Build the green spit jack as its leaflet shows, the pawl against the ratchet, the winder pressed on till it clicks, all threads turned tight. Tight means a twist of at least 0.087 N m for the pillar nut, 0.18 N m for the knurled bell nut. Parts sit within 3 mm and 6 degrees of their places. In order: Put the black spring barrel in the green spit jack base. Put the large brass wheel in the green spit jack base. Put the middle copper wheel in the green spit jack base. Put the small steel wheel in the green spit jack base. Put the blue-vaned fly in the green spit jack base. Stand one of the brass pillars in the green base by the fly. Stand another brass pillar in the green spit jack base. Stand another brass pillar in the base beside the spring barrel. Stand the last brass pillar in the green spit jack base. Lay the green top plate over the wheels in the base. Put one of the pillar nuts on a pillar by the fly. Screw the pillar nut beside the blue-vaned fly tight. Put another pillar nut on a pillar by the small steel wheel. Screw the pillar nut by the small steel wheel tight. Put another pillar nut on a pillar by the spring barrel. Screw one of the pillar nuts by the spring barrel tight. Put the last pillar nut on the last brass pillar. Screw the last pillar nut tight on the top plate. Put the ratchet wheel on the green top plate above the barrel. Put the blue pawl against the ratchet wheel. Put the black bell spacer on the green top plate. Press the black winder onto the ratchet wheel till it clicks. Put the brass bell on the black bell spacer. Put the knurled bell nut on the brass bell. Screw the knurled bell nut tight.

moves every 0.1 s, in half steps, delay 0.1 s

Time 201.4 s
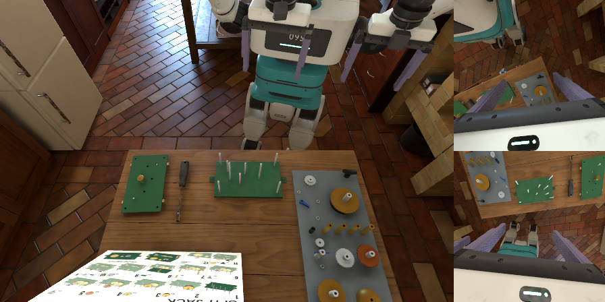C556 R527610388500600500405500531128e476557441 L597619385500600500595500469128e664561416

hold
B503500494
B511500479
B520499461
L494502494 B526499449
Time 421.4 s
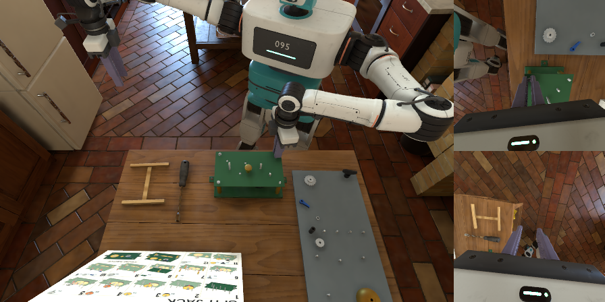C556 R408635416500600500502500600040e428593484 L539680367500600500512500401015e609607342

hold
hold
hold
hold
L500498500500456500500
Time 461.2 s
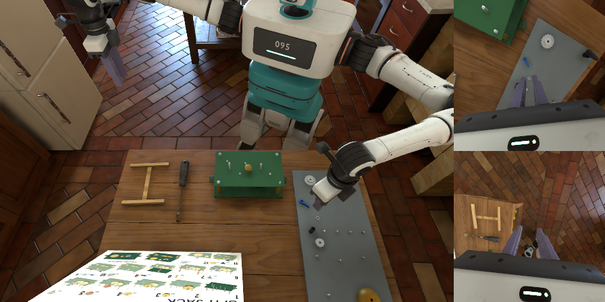C556 R408635416500600500502500600040e428593484 L567683320500600500582500557018e636609348

L510548482500490500500
L506544492
L501528499
L500512500
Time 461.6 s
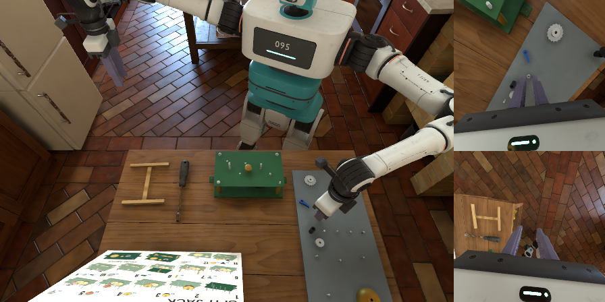C556 R408635416500600500502500600040e428593484 L569693316500600500579500562018e636613347

hold
L500502500500498500500
hold
hold
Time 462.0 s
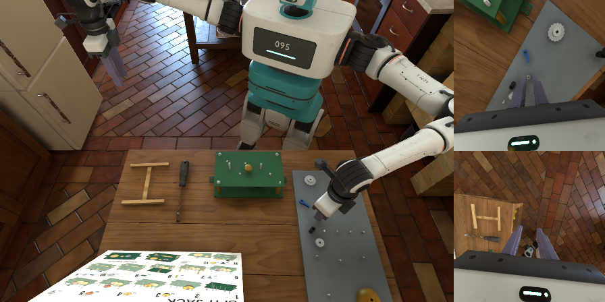C556 R408635416500600500502500600040e428593484 L569694316500600500578500562018e636614347

hold
L497512500
L496524499
L499528499
L500524500
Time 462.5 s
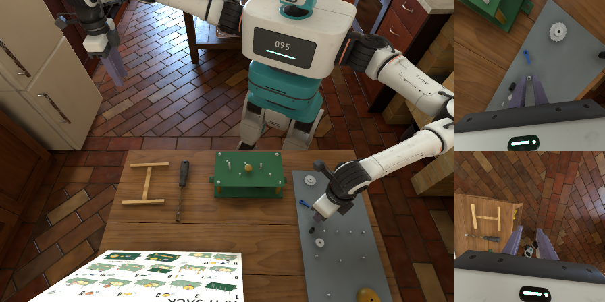C556 R408635416500600500502500600040e428593484 L569697316500600500578500562018e636615347

L499514501
hold
L500500500
L500500500500500500482
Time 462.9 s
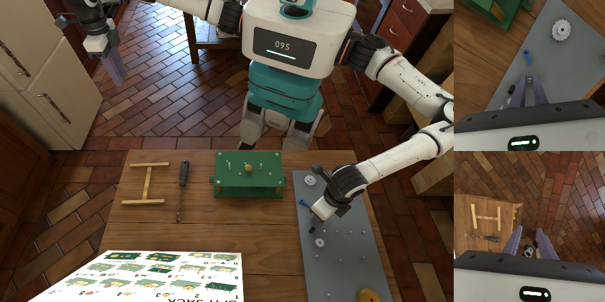C556 R408635416500600500502500600040e428593484 L569700316500600500578500562018e635616347

hold
hold
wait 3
L500498500
L500488500
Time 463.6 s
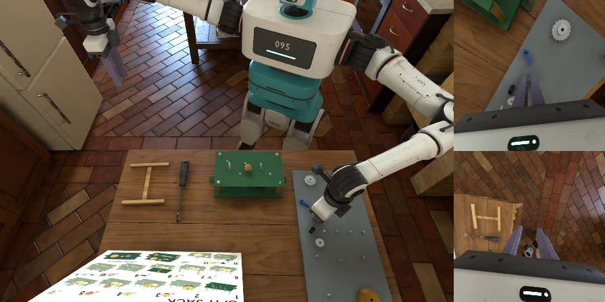C556 R408635416500600500502500600040e428593484 L569700316500600500578500562009e635616347

L497476503
L487462510
L476452518e489478497
L463450528e480474494
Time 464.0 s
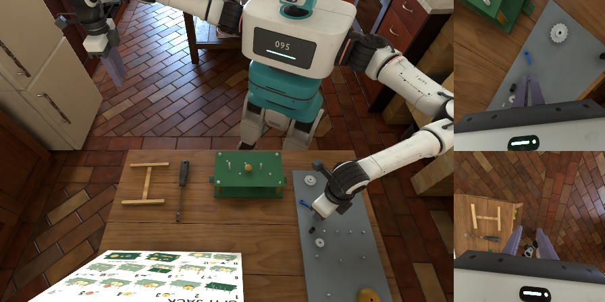C556 R408635416500600500502500600040e428593484 L567693318500600500578500562009e635613347

L451452539e469474491
L439450546
L431446553
L430444554
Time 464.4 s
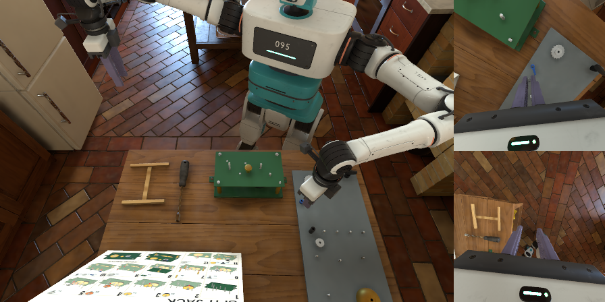C556 R408635416500600500502500600040e428593484 L555682326500600500578500562009e626607344

L431446553
L441460546
L451478536
L470506524
